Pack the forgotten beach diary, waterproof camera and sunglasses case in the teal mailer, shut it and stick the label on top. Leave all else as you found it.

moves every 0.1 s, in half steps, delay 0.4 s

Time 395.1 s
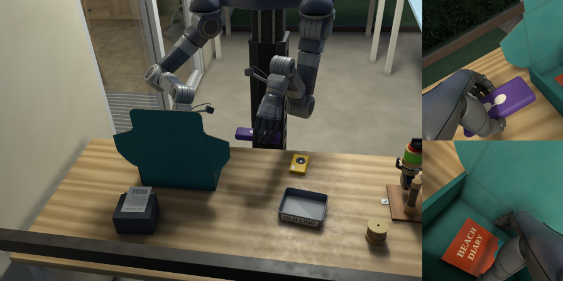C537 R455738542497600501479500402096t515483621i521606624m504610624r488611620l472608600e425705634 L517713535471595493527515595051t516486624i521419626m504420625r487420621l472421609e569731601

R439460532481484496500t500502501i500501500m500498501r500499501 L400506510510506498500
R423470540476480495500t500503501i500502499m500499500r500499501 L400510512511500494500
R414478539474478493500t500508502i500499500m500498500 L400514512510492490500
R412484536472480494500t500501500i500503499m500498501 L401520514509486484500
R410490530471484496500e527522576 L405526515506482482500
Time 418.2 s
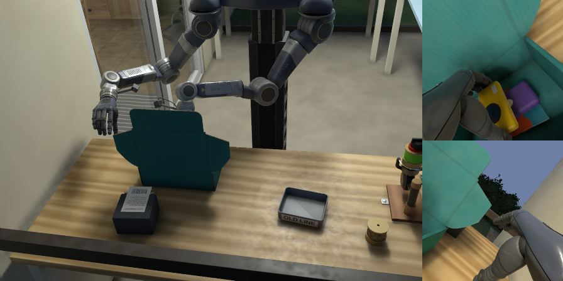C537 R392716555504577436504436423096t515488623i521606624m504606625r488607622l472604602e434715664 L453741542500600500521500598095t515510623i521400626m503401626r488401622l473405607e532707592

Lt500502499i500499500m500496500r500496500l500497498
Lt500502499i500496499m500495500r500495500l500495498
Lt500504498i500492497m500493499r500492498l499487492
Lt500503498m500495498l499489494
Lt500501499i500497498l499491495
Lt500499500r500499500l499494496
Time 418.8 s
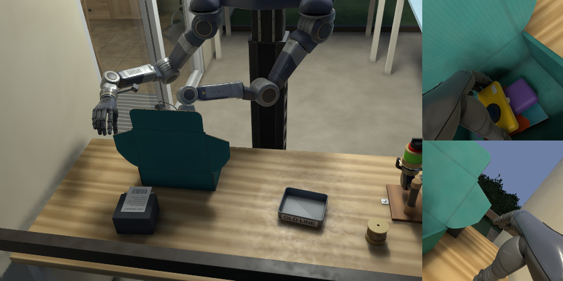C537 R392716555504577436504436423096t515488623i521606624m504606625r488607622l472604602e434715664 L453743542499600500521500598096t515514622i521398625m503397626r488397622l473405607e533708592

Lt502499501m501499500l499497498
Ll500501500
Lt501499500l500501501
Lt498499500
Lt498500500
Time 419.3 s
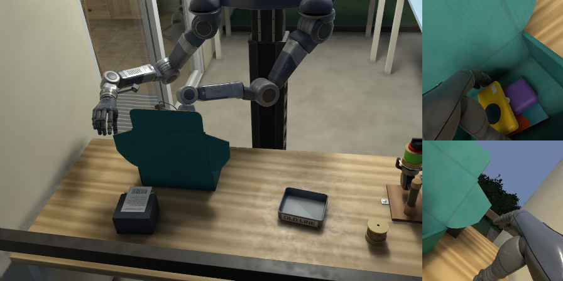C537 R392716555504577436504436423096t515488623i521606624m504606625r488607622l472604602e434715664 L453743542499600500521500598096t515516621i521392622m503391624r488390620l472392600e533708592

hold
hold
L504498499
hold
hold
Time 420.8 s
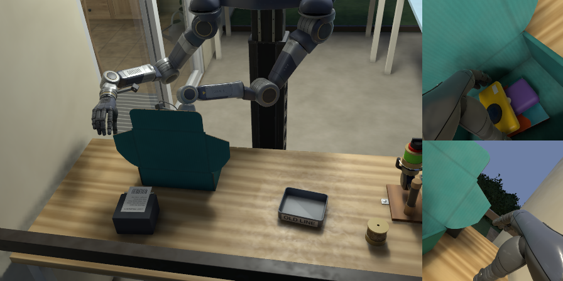C537 R392715554503577436504436423096t515492624i521602626m504603625r488604622l472604602e433714663 L453742542500600500521500598096t515516621i521392622m504391624r488390620l472393600e533708592

R514454415487488499500e479470425 L509412502488500501500t500488503i500508503m500513501r500512502l500511506
R515460427481482496500l500498501 L513408503480500504500i500509503r500512501
R513470448483484498500 L517404502475502506500t500492501i500508502m500512500r500512500
R510482469489490498500 L520404500471502506500t500498500i500510500m500513500r500511500
R505490487 L523406495469502507500t500495500i500513500m500512500r500512500l501504502
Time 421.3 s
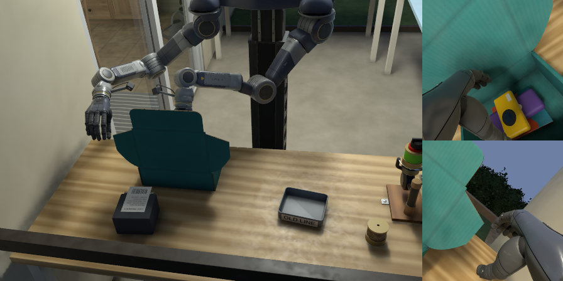C537 R393704532503581441507441419073t515503624i521592625m504591625r488592622l472593608e420700647 L453721542500600497521503598096t515513622i521392623m504394625r488392621l472396602e529702589

L525406491467504507500t500488500i500512500m500512500r500512500l501512503
L525406484467502507500t500488500i500513500m500505500r500511500l500512503
Rl500501500 L525410482469498507500t500488500i500506500m500505500r500505500l500508501
L522416481473498506500t500490500i500505500m500504500r500503500l500505500
L519426484475498506500t500496500i500504500l500504500
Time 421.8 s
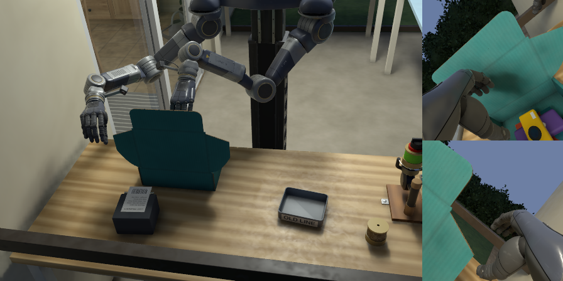C537 R395698521512575434513433427073t515503624i521591625m504590625r488591622l472592608e420698637 L458695540493596471522529593073t515501624i521411625m504415625r488413622l472406607e530701587

L514448489480496504500t500497500
L511468494488498503500t500497500
Lt500498500
L504496499t500495500i500503500m500502500
Lt500501500i500500501m499500500
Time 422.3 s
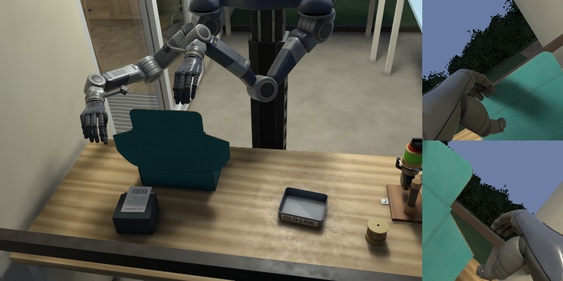C537 R395698521512574434513433427073t515503624i521591625m504590625r488591622l472592608e420699638 L462673535488585448519553583049t515485624i521421625m504422625r488421622l473419609e530698583

Lt500501500i500499500
Lm500499500
L500504490
L497510476502500500500
L491518457504500499500
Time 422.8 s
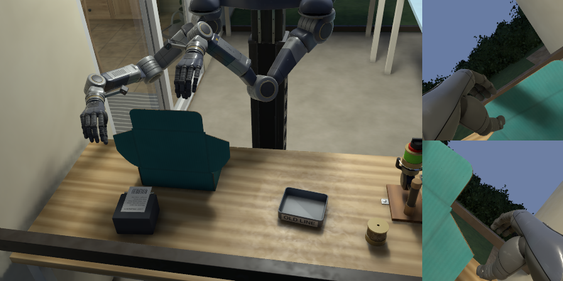C537 R395698521512574434513433427073t515503624i521591625m504590625r488591622l472591608e420699638 L464669533488582444517557580045t515483624i521423626m504423625r488422622l472420609e530697582

L488522445
L491530449
L493538461
L496548474497500503500
L499550484493500504500
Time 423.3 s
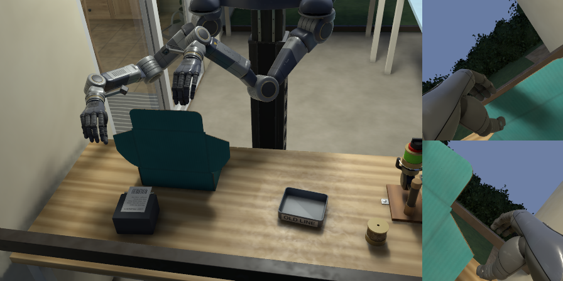C537 R395698521512574434513433427073t515503624i521591625m504590625r488591622l472591608e420699638 L462672526489583446518556581046t515484624i521423625m504423625r488422622l472420609e531697581

L501544496484500503500
L503532503477500505500
L504518509471500506500
L505510515467500507500
L506508519465500508500l500501500
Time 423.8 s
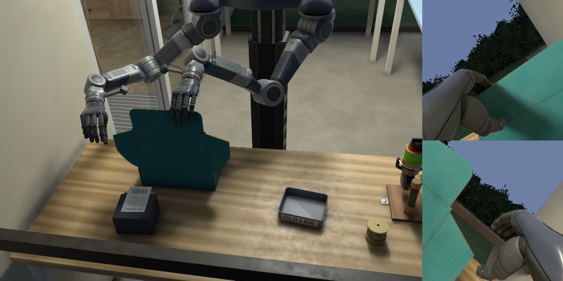C537 R395698521512575434513433427073t515503624i521591625m504590625r488591622l472591608e420699638 L459685517487579441517561578046t515484624i521423625m504423625r488422622l472420609e536703580

L506510519465500508500
L509516525465500510500l500502500
L511526530465500510500l500503500
L511538532465500510500
L511550530465498510500
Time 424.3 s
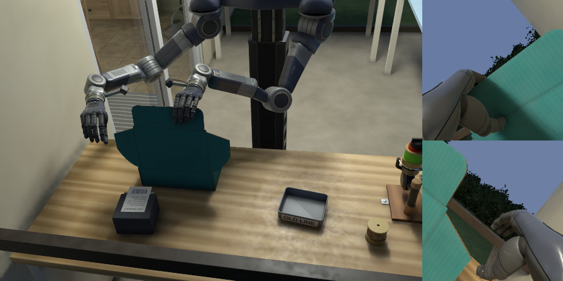C537 R395698521512574434513433427073t515503624i521591625m504590625r488591622l472591608e420699638 L460687520483559421513581558046t515484624i521422625m504423625r488422622l472418609e543711582

L509562521467498509500i500502500l500504501
L504564509467500509500i500503500l500507502
L503548505469500509500i499503500l500505501
L505540503475500508500l501505501
L504536499483500506500r500501500
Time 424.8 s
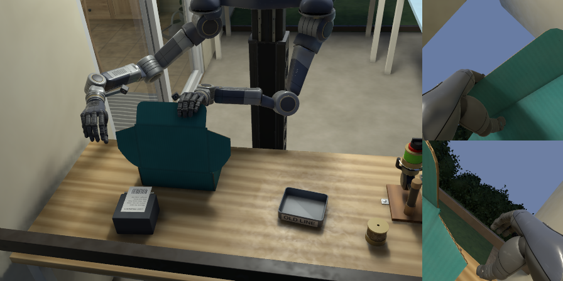C537 R396698522512574434513433427073t515503624i521591625m504590625r488591622l472591608e420699637 L462694530480525405506597525047t515484624i521421625m504423625r488422622l472418608e552719586

L503532495492500502500m500503500
L503512495502500500500i500506500m500505500r500503499
L503488497514498497500r500504499l500499500
L503466495525498494500i500507500m500506499l500497499
L503452493532498495500i500507500m500506499r500503500
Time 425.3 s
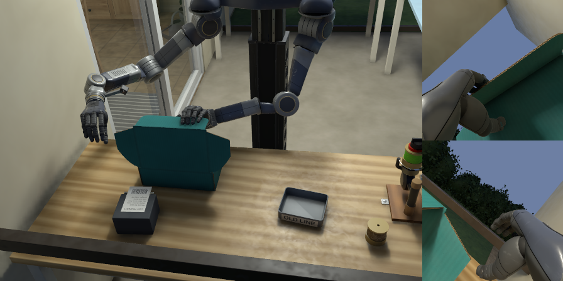C537 R395698522511574434513433427073t515503624i521591625m504590625r488591622l472591608e420699637 L462702530478504402501600504050t515484624i521419625m504419625r488420622l473422610e552719586

L505448497534498495500
L508450507533500493500r500500501
L516454533529502494500i500498500m500498500r500499500
L524458560525500494500i500496500
L530458569525500494500m500497501r500499500
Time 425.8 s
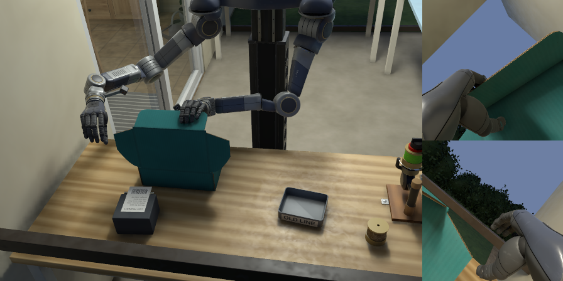C537 R395698521512575434513433427073t515503624i521591625m504590625r488591622l472591608e420699638 L462694529480526406505596526043t515484624i521426626m504425625r488424621l473421609e552719586

L533456558525500494500t500503500i500495500m500496501r500496500l500497500
L546454521527502494500t500511500i500488500m500488500r500488500l500489500
L558452485531504491500t500513500i500487500m500487500r500487500l500488499
L565450461530506489500t500509500r500491500e491480469
L567454450530508489500
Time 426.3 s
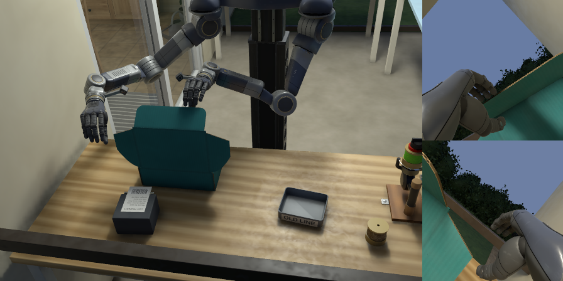C537 R395698521512574434513433427073t515503624i521591625m504590625r488591622l472591608e420699638 L468683543481551416511586550047t515484624i521423626m504422626r488422622l473420609e549720591

L568468444529512492500
L562482439525518494500l499497499
L559502434521526495500
L557520432520530498500
L550534432515530501500
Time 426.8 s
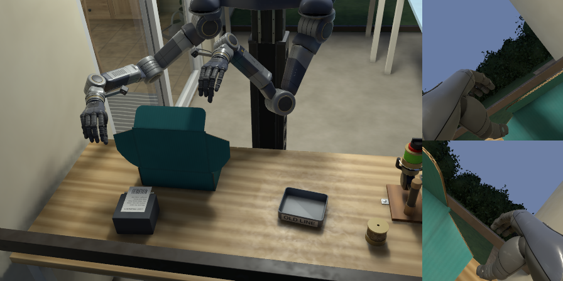C537 R395698521512574434513433427073t515503624i521591625m504590625r488591622l472591608e420699638 L485672534481575436523566571072t515496625i521410626m504410626r488409622l474411609e547715583

L540544432509526502500
L525560435499518504500
L511568440489512506500
L503572448483504508500
L496568456481500506500
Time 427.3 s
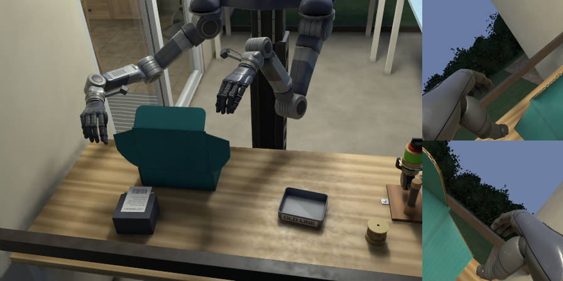C537 R395698521512574434513433427073t515503624i521591625m504590625r488591622l472591608e420699638 L498679515469584456543554572072t515497624i521410626m504409626r488409622l473410609e559717578

L496552470485498505500
L498530482489498505500
L499512494
L500504500
hold
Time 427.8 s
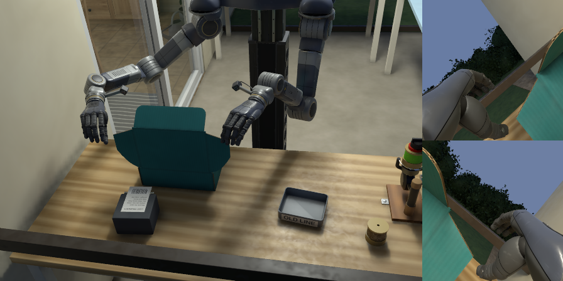C537 R395698521512575434513433427073t515503624i521591625m504590625r488591622l472591608e420699638 L498697501463576447543565563072t515497625i521410626m504409626r488409622l473410609e569726588

hold
R507502496 L493502497
R514506491 L485506495
R522508497 L480506504
R526506509 L480506519
R527502521 L484504530
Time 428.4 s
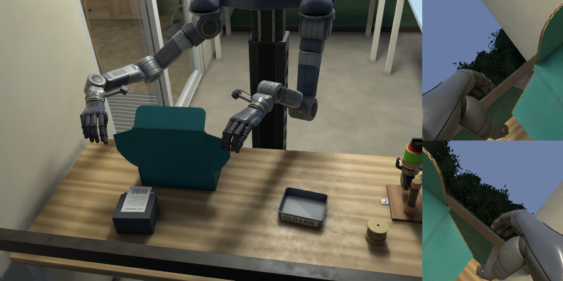C537 R395698521511574434513433427073t515503624i521591625m504590625r488591622l472591608e420699637 L498699500462574445542567561072t515497625i521410626m504409626r488409622l473410609e569727589

R527502529 L491502535
R525504531e507516533 L494504536
R527504529t501501500e507512531 L492506539502500500500t502500500
R528506527503500497500t504501501 L490506539504500499500t505500500
R530506526505498497500t507502501 L486506538504502501500
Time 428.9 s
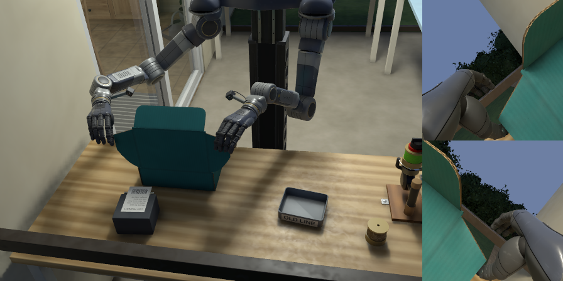C537 R401700523511574434513433427073t515503624i521591625m504590625r488591622l472591608e422703642 L493700503462574445542567561072t514497624i521410626m504409626r488409622l473410609e568727591

R534506523507496496500t510502501 L483506536509504502500t510498501
R535508519510492492500t511503501 L481508535513506503500t511497502
R531508512514490489500t511503501 L479508527517510504500t511497501
R528508506517488486500t509503501 L481506516522512505500
R525508501523486483500t506503501 L481506508526512507500
